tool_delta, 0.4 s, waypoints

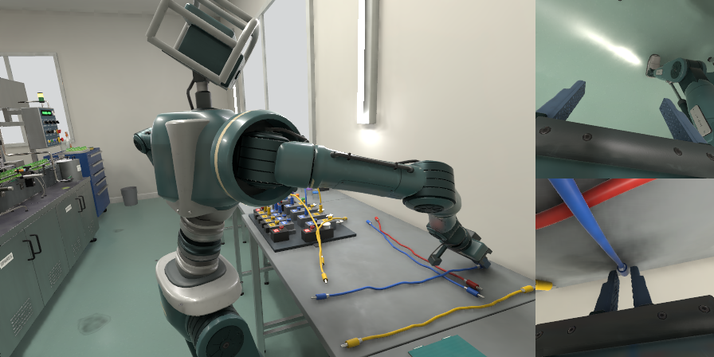R 596 461 769, 71 67 22, -29 0 96, 18. L -316 541 1085, 1 100 -1, 54 -2 -84, 110. Base. Camera 1332, -1 22 97, 100 6 0

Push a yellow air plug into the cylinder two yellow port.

R499500491500500500505 B500500500
